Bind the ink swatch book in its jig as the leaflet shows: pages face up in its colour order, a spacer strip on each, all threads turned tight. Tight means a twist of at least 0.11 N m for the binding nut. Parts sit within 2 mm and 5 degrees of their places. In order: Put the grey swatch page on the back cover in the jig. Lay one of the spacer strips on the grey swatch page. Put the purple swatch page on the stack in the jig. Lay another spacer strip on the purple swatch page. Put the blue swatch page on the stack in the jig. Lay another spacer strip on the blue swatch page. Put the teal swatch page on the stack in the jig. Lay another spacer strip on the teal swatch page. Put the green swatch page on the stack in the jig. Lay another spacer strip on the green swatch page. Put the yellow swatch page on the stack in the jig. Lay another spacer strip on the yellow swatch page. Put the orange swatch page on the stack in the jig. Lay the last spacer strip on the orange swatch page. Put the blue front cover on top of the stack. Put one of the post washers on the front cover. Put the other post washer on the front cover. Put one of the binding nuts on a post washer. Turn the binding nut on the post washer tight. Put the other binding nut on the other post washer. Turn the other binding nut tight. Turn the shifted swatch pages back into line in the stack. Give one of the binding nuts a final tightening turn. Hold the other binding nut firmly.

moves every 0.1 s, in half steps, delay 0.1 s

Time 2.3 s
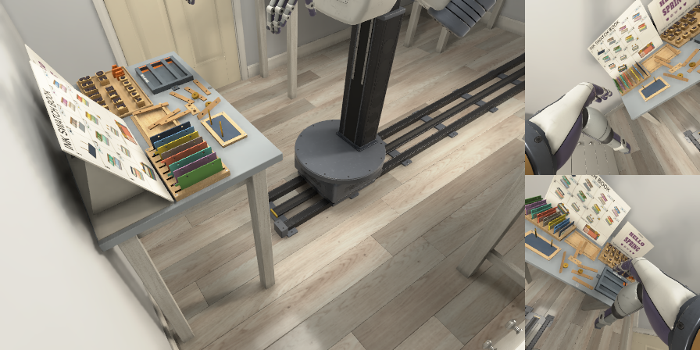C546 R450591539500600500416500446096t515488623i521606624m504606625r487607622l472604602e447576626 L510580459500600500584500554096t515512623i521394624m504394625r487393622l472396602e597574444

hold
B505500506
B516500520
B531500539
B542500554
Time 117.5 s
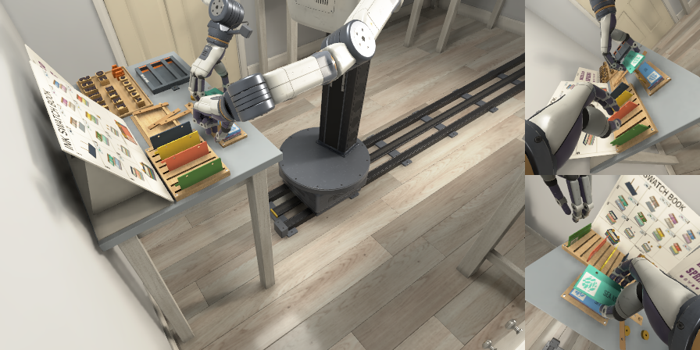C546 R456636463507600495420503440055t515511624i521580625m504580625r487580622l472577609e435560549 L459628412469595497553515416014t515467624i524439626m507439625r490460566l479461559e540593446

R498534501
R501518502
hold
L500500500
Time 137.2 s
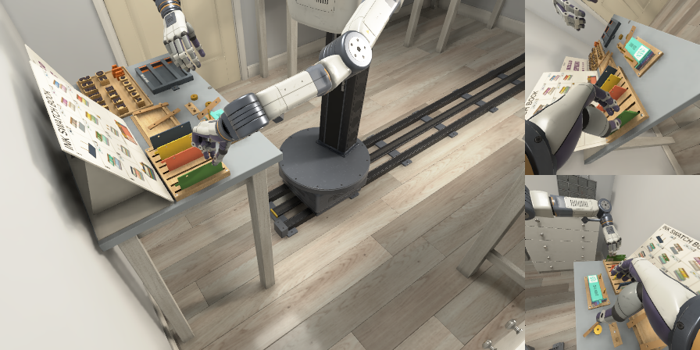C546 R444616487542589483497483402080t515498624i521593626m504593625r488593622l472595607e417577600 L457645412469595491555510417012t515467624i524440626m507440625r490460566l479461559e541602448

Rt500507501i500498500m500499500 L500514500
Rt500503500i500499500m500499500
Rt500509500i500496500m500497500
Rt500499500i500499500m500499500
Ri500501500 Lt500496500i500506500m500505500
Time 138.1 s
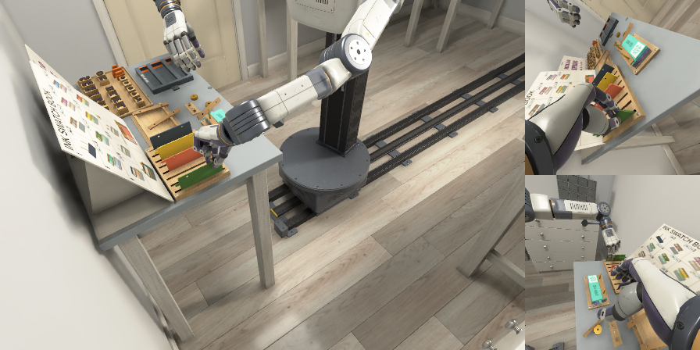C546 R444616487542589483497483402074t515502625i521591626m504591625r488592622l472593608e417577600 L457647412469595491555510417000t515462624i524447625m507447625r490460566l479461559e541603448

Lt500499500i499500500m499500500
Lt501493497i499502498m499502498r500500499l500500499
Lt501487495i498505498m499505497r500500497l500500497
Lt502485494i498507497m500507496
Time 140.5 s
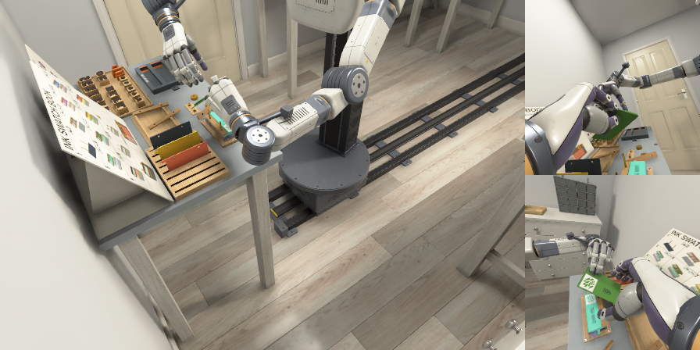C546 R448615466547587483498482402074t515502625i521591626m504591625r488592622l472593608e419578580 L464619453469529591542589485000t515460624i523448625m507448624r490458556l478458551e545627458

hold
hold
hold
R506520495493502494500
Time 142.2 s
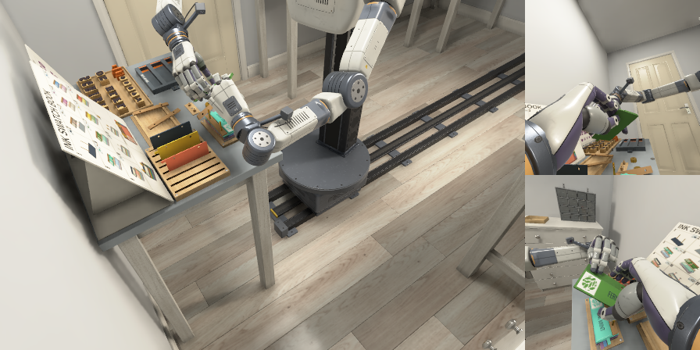C546 R453625463553582477495475403059t515509625i521584626m504583625r488583622l472584609e419588579 L464619456470521593542590493000t515460624i523448625m507448624r490458556l478458551e546633462

Rt500498500i500500499m501500500r500495500l500497500
Rt500503500i500499500m500499500
Rt500504500r500499500
Rt500506499i500497500r500499500l500499500
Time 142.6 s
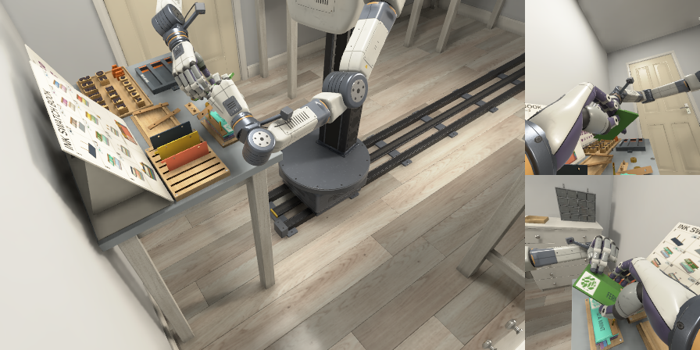C546 R453625463553582477495475403056t515510625i521581625m504581625r488579622l472579609e419588579 L464619456470521593542590493000t515460624i523448625m507448624r490458556l478458551e546633462

Ri500497500m500498500l500498500
Ri500496500m500497500
hold
Rt500506500 Lt500491497i500504499m499505498
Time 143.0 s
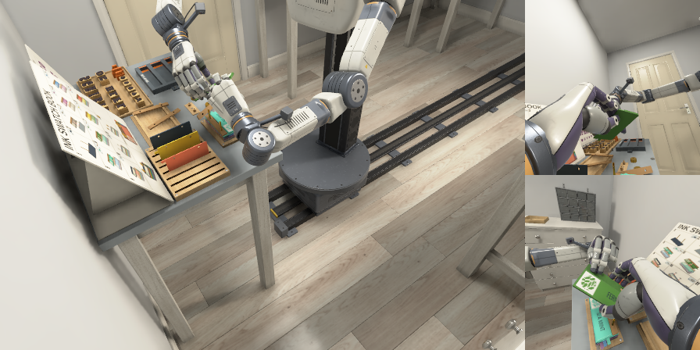C546 R453625463553582477495475403055t516510624i521580626m504580626r488579622l472577609e419588579 L464619456470521593542590493000t515460624i523448625m507448624r490458556l478458551e546633462

Lt500497499i500502499m500502499
Lt500501500i500499500m500499500
Lt500503500i500497500m500497500
Lt500504500i500495500m500495500
Lt500506500i500493500m500493500r500500503l500502504
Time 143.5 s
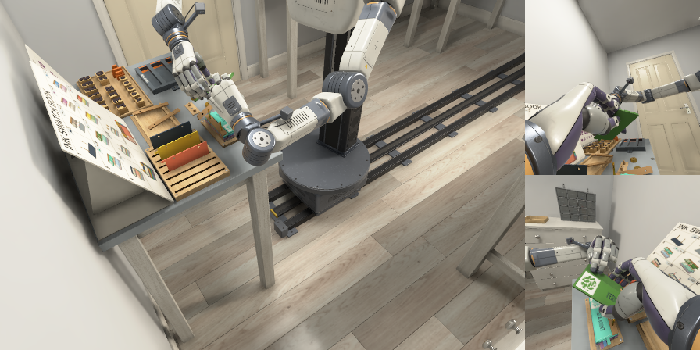C546 R453625463553582477495475403055t515510624i521580626m504580626r488579622l472577609e419588579 L464619456470521593542590493002t515463624i523446625m507446625r490458556l478458551e546633462

Lt500504500r500501504l500501503
Lr500502507l501502506
hold
Lr500501505l500500503
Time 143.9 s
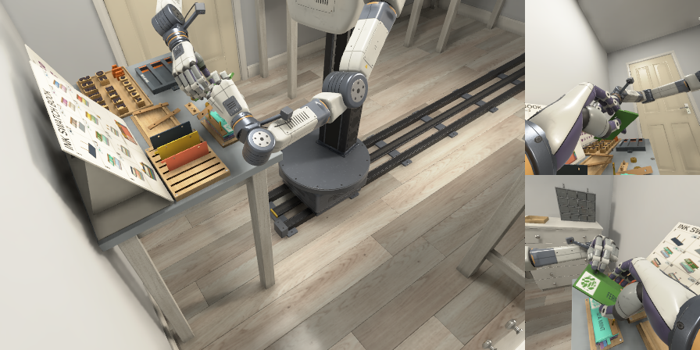C546 R453625463553582477495475403055t515510624i521580626m504580626r488579622l472577609e419588579 L464619456470521593542590493012t515467624i523440625m507439625r490460562l479461556e546633462

L501500497t500500501m499500501r500500502l500500502
L508494479r500500502l500500502
L519488459494498501500
L538484448475498498500
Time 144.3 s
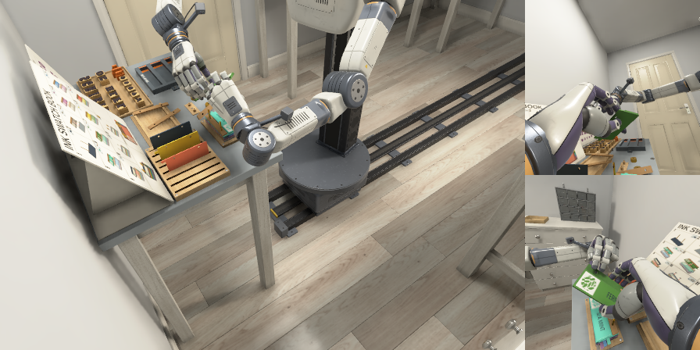C546 R453625463553582477495475403055t515510624i521580626m504580626r488579622l472577609e419588579 L465618454470521593542590493013t515467625i523440625m506439626r490460566l479461559e546630460

R502500499500504500500 L552484450457496498500
R504504500509516505500 L547486453448496497500
R507508501517530512500e505392487 L532492455449496499500
R507506501520536515500e516362473 L510500458451496498500
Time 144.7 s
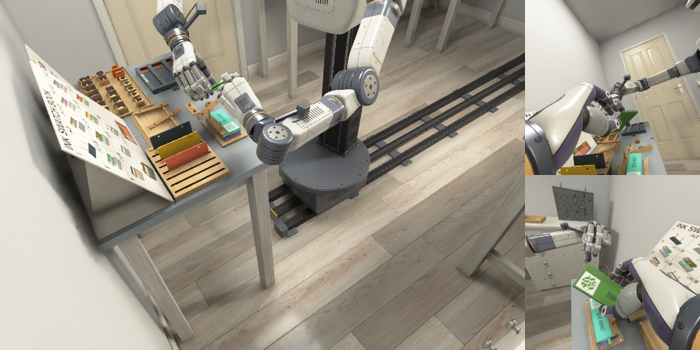C546 R454626463549584476489479403055t515510624i521580626m504580626r488579622l472577609e419578578 L474616443468548582544584468013t515467625i523440625m506439626r490460566l479461559e553623451

R505508502519536513500e524384470 L493506459455496498500
R505508502520536511500e524422470 L481510458457496498500
R505510502521540512500e522454466 L471514456453496497500
R506510499523544516500e523468459 L464516450446494498500
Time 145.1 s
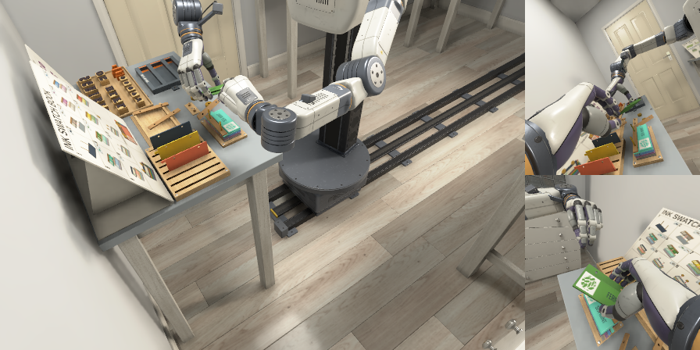C546 R455628464535591478466490406055t516510624i521580626m504580626r488579622l472577609e424560572 L473619434467571562547569445013t515467625i523440625m506439626r490460566l479461559e550611446

R507510497524546518500e527472448 L463516447445494499500
R507510497525546517500e534472439 L464520446445494499500
R508514499524546515500e541472431 L465520448444494497500
R508522499524546515500 L463522449444494497500
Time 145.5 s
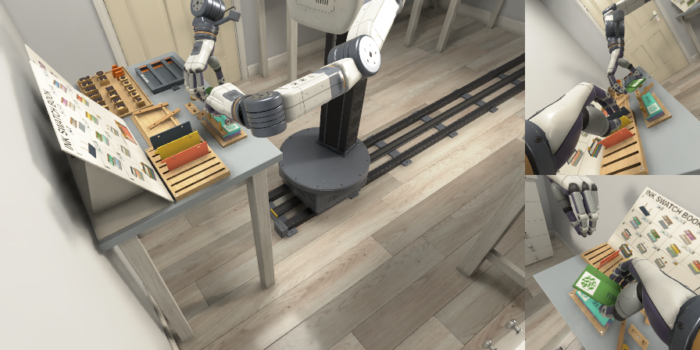C546 R455631464518597485439499421055t516510624i521580626m504580626r488579622l472577609e430555560 L465624422467590530550543425013t515467625i523440625m506439626r490460566l479461559e544599446

R508530499523540516500 L463520447444496497500
R506538499519534513500e534518439 L465520452449496499500
R504544498512520508500e513538461 L478510471467498500500
R500542500e500540480
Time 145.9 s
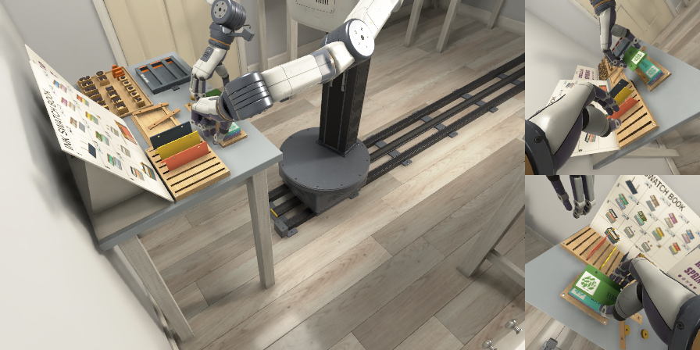C546 R456637464505600496420502440055t516510624i521580626m504580626r488579622l472577609e437557549 L459628411468595494553513416013t515467625i523440625m506439626r490460566l479461559e540594447

R500524500
R501508502500500500500
hold
L500500500
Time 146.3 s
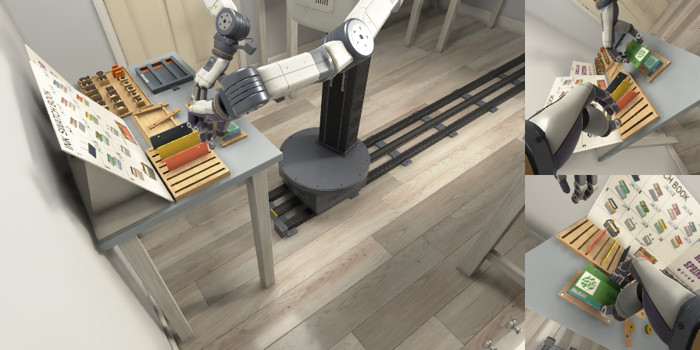C546 R456641464505600497419502441055t516510624i521580626m504580626r488579622l472577609e437560548 L458628410468595492553511416013t515467625i523440625m506439626r490460566l479461559e540594447

hold
hold
R499504498
R499508498e492520501
R499512498e488530503
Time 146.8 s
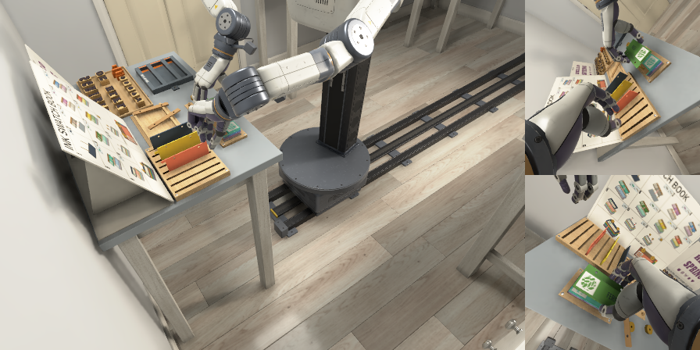C546 R456642464505600497419502441055t516510624i521580626m504580626r488579622l472577609e437560548 L458628410468595492553511416013t515467625i523440625m506439626r490460566l479461559e540594447

R497512499e489526505
R499510498
R500508500
R502508499
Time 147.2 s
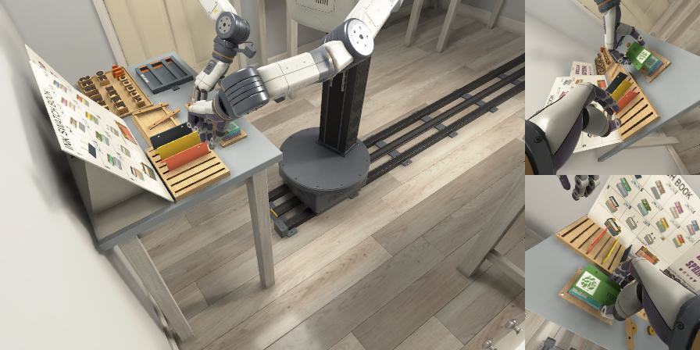C546 R455644463505600497419502441055t516510624i521580626m504580626r488579622l472577609e435565548 L458628410468595492553511416013t515467625i523440625m506439626r490460566l479461559e540594447

R500508500
hold
hold
hold
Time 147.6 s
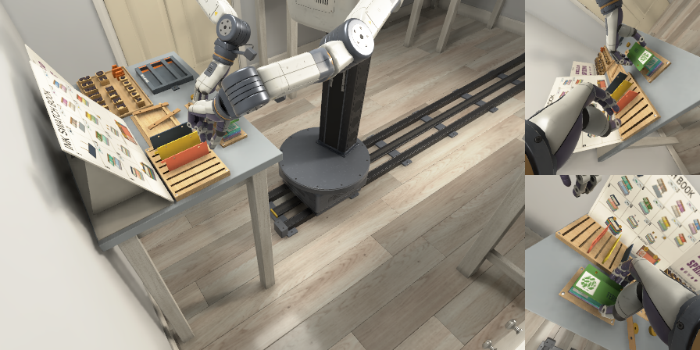C546 R455645463505600497419502441055t516510624i521580626m504580626r488579622l472577609e435566548 L458628410468595492553511416013t515467625i523440625m506439626r490460566l479461559e540594447

R500510500t499508500m501497499r500498499
R500522500499498498500t499510500i500496499
R500532500i500495499
R500530500
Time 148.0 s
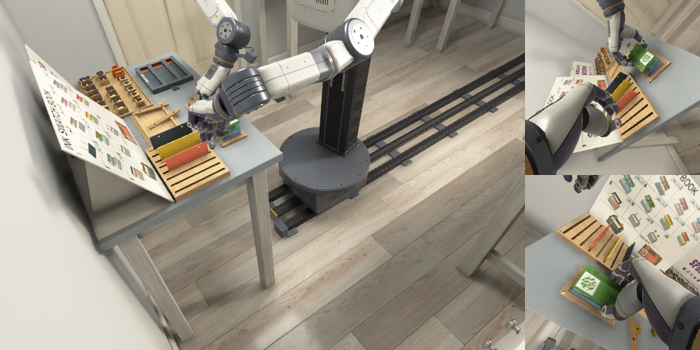C546 R455649463506600496420503440054t515510625i521580625m505579625r487578621l472577609e435568547 L458628410468595492553511416013t515467625i523440625m506439626r490460566l479461559e540594447

R500520500t500510499
hold
hold
hold
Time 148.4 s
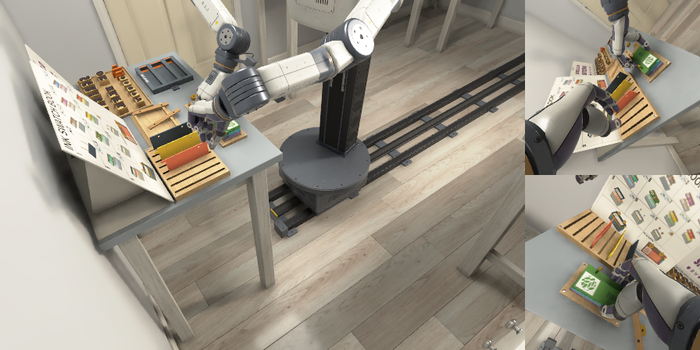C546 R455651463506600496420502440054t515511624i521580625m505579625r487578621l472577609e435570547 L458628410468595492553511416013t515467625i523440625m506439626r490460566l479461559e540594447

Rt500505500i500498500m500499500r500499500
Rt500500501i500499500m500499500r500499500
Rt500498500i500502500m500502500r500502500l500502500
Rt500496500i500504500m500504500r500505500l500505500
Rt500491499i500511500m500512500r500513500l500513500
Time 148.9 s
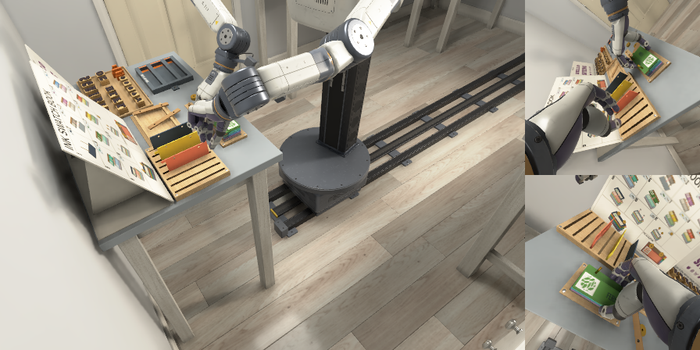C546 R455651463506600496420502440059t515508625i521582625m505581625r487581621l472579609e435570547 L458628410468595492553511416013t515467625i523440625m506439626r490460566l479461559e540594447

Rt500493500m500510500l500514498
Rt500497500
hold
hold
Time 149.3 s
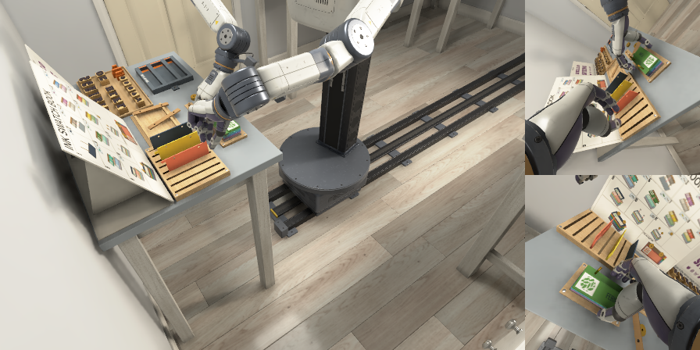C546 R455651463506600496420502440074t515502625i521591625m505591625r487592621l473590609e435570547 L458628410468595492553511416013t515467625i523440625m506439626r490460566l479461559e540594447

hold
R500486500
R500462500
R500442500e500462511
R500438500e504458509
R502450499
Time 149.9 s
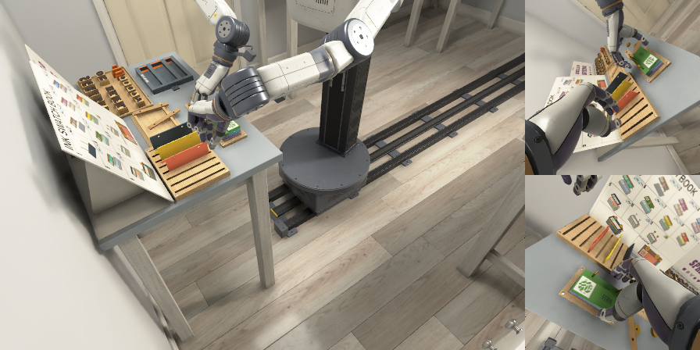C546 R455643463506600496420502440074t515502625i521591625m505591625r487592621l473590609e435563549 L458628410468595492553511416013t515467625i523440625m506439626r490460566l479461559e540594447

hold
R500494500
hold
hold
